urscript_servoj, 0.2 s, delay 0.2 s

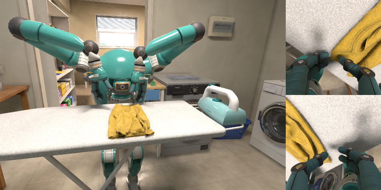R joints 152 78 -106 137 -65 60 31, 355 -106 935, 3 22 -97, -63 -75 -19, 24, tips 0 -21 145, 12 19 146, -12 20 146. L joints 151 59 -102 135 -69 61 49, 334 53 912, 4 -9 -100, 65 -75 9, 23, tips 0 21 145, 12 -19 146, -12 -19 146. Torso joints 367. Camera 1114 -94 1165, -94 22 -28, 22 98 2
servoj([2.6570, 1.3555, -1.8546, 2.3943, -1.1427, 1.0428, 0.5365]) # right
rq_move(207) # right
set_thumb([0.000, -0.021, 0.145]) # right
set_index([0.012, 0.019, 0.146]) # right
set_middle([-0.012, 0.020, 0.146]) # right
servoj([2.6323, 1.0341, -1.7801, 2.3573, -1.2100, 1.0644, 0.8592]) # left
rq_move(209) # left
set_thumb([0.000, 0.021, 0.145]) # left
set_index([0.012, -0.019, 0.146]) # left
set_middle([-0.012, -0.019, 0.146]) # left
set_torso([0.367])

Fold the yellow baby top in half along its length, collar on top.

servoj([2.6467, 1.3390, -1.8140, 2.4523, -1.1773, 1.0489, 0.7082]) # right
rq_move(206) # right
set_index([0.012, 0.020, 0.146]) # right
set_middle([-0.012, 0.020, 0.147]) # right
servoj([2.6123, 1.0123, -1.7960, 2.3606, -1.2467, 1.0466, 0.8814]) # left
rq_move(208) # left
set_thumb([0.000, 0.021, 0.146]) # left
set_index([0.012, -0.020, 0.146]) # left
set_middle([-0.012, -0.020, 0.146]) # left
